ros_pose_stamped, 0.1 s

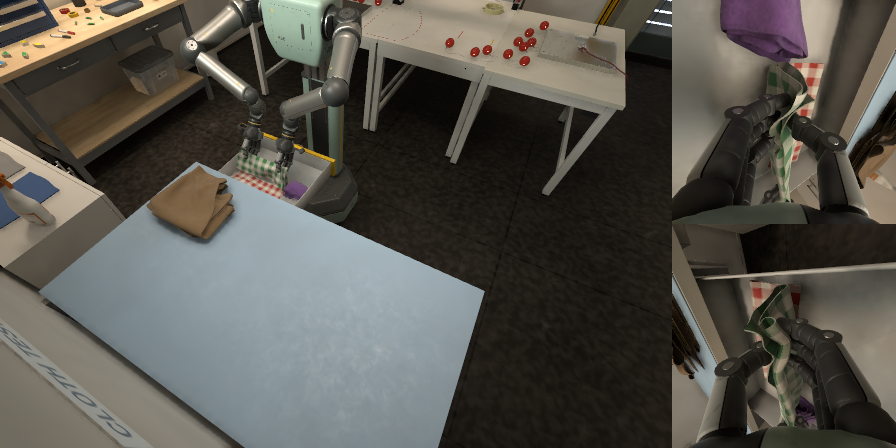R 474 -88 776, 57 -1 -82, -82 0 -57, 1, tips 0 -13 145, 23 -1 145, 0 6 148, -23 0 145. L 475 103 775, 57 -1 -82, 82 -1 57, 1, tips 0 8 146, 23 -1 146, 0 -10 149, -23 0 145. Base. Camera 1330 866 1824, -53 -29 -80, -48 88 0
right_pose: {position: {x: 0.4742, y: -0.0885, z: 0.7756}, orientation: {x: -0.673, y: 0.676, z: -0.214, w: 0.209}}
right_gripper: {position: 0.0007}
right_thumb: {thumb_x: 0.0000, thumb_y: -0.0126, thumb_z: 0.1446}
right_index: {index_x: 0.0230, index_y: -0.0005, index_z: 0.1450}
right_middle: {middle_x: 0.0000, middle_y: 0.0057, middle_z: 0.1475}
right_ring: {ring_x: -0.0230, ring_y: -0.0001, ring_z: 0.1453}
left_pose: {position: {x: 0.4754, y: 0.1029, z: 0.7754}, orientation: {x: 0.680, y: 0.669, z: 0.209, w: 0.215}}
left_gripper: {position: 0.0007}
left_thumb: {thumb_x: 0.0000, thumb_y: 0.0082, thumb_z: 0.1458}
left_index: {index_x: 0.0230, index_y: -0.0010, index_z: 0.1455}
left_middle: {middle_x: 0.0000, middle_y: -0.0102, middle_z: 0.1486}
left_ring: {ring_x: -0.0230, ring_y: 0.0005, ring_z: 0.1452}
base: {forward: 0.0000, left: 0.0000, turn_left: 0.000}

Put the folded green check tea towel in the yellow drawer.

right_pose: {position: {x: 0.4623, y: -0.0888, z: 0.7688}, orientation: {x: -0.672, y: 0.675, z: -0.216, w: 0.213}}
right_gripper: {position: 0.0000}
right_thumb: {thumb_x: 0.0000, thumb_y: -0.0023, thumb_z: 0.1399}
right_index: {index_x: 0.0230, index_y: -0.0013, index_z: 0.1447}
right_middle: {middle_x: 0.0000, middle_y: -0.0037, middle_z: 0.1435}
right_ring: {ring_x: -0.0230, ring_y: -0.0026, ring_z: 0.1442}
left_pose: {position: {x: 0.4634, y: 0.1028, z: 0.7676}, orientation: {x: 0.680, y: 0.667, z: 0.214, w: 0.217}}
left_gripper: {position: 0.0000}
left_thumb: {thumb_x: 0.0000, thumb_y: -0.0047, thumb_z: 0.1398}
left_index: {index_x: 0.0230, index_y: 0.0015, index_z: 0.1445}
left_middle: {middle_x: 0.0000, middle_y: 0.0016, middle_z: 0.1444}
left_ring: {ring_x: -0.0230, ring_y: 0.0030, ring_z: 0.1437}
base: {forward: 0.0001, left: 0.0000, turn_left: 0.000}
